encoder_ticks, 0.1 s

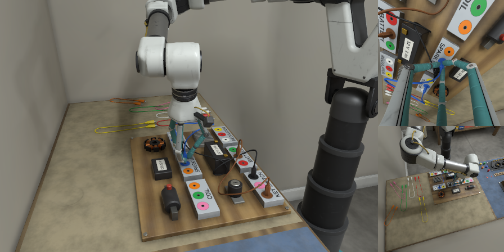R joints 84 43 -106 100 -98 84 -102, 432 -199 43, -12 -19 -97, 94 -34 -5, 6, tips 0 -8 198, 11 4 199, -5 8 199. Torso joints 463. Base. Camera 785 384 474, -48 -76 -44, -85 53 0
3005,2540,840,3185,929,3004,890,6,0,-8,198,11,4,199,-5,8,199,463,0,0,2048

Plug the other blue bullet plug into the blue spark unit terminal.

3013,2541,837,3191,935,3007,892,4,0,6,193,-6,-4,192,10,-5,191,466,0,0,2048
